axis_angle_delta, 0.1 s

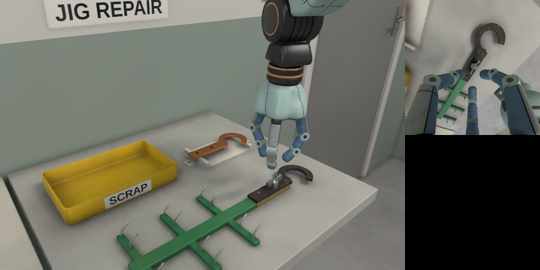R 415 -89 911, 0 0 -100, -99 -14 0, 33, tips 0 -25 146, 21 12 147, -21 12 147. Base. Camera 25 314 1225, 76 -47 -45, -52 -85 0

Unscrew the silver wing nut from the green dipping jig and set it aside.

position: 0.0 0.0 -0.3; gripper: 3.4; thumb: 0.0 -0.1 0.0; index: 0.0 0.0 -0.1; middle: 0.0 0.0 -0.1
base: 0.0 0.0 0.0
